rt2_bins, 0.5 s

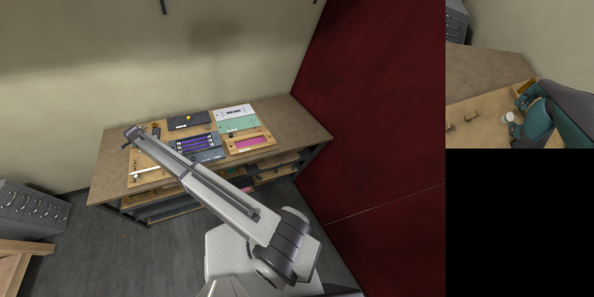R 654 648 900, 0 -1 -100, 76 65 -1, 32, tips 15 24 122, 24 71 123, 6 71 123, -9 32 78, -19 32 70. Base. Camera 28 167 1658, 60 -6 -80, -9 -100 0

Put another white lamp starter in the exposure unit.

0 129 129 119 128 128 130 169 128 128 128 128 128 128 128 128 128 128 128 128 128 128 128 128 128 128
